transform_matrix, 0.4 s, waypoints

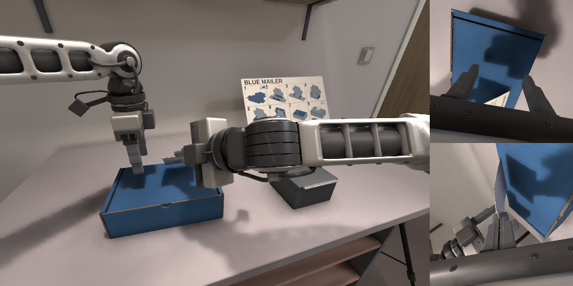R 458 14 159, 69 59 -43, -50 -4 -87, 0. L 505 112 132, 0 0 -100, 99 10 0, 70. Base. Camera 131 -13 348, 89 -12 -44, -14 -99 0
right matrix: 0.528 -0.500 0.687 0.458 -0.807 -0.042 0.589 0.014 -0.266 -0.865 -0.425 0.159; gripper: 0.000
left matrix: -0.100 0.995 -0.005 0.505 0.995 0.100 0.000 0.112 0.000 -0.005 -1.000 0.132; gripper: 0.070
base: 0.000 0.000 0.000

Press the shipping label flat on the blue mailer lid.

right matrix: 0.529 -0.499 0.687 0.456 -0.806 -0.041 0.591 0.028 -0.266 -0.866 -0.423 0.159
